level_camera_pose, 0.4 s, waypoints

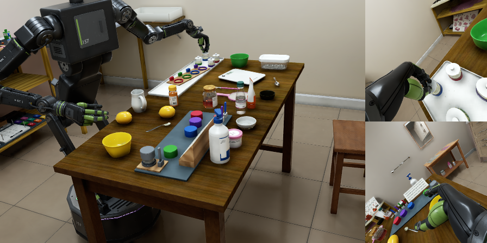R -371 601 1344, 88 26 39, 41 1 -91, 83, tips 15 -3 125, 24 95 127, 7 96 126, -10 40 66, -21 39 60. L 85 695 2385, 7 100 0, -75 5 -66, 2, tips 16 -37 124, 24 -57 126, 6 -50 125, -10 -43 56, -22 -41 51. Base. Camera 1514, -4 45 89, 100 9 0
R407650586588526539541501409083t500500500i500500500m500500500r500500500l500500500 L521674846507600500425505434002t500500500i500500500m500500500r500500500l500500500 B500500500

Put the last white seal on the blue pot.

R407650586588526539541500409083i500505498r500501500 L521676847507600499425505434000t503493498i498509497m500499500 B499500500
